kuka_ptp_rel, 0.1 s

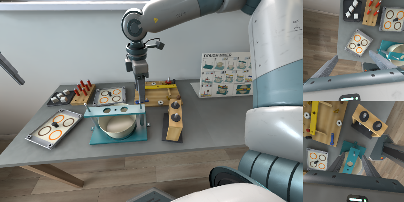R joints 130 31 -117 116 -61 73 -10, 505 -127 244, 1 1 -100, -99 12 -1, 68. L joints 118 44 -105 72 -72 100 -152, 679 388 312, 0 0 -100, 0 -100 0, 128. Torso joints 639. Base. Head -22 44. Camera 132 -30 568, 66 -27 -70, -37 -93 0

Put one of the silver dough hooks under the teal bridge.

R: PTP_REL {A1 0.84, A2 3.28, A3 -0.29, A4 1.37, A5 -0.38, A6 1.46, A7 -2.90}
R: GRIP(27.8)
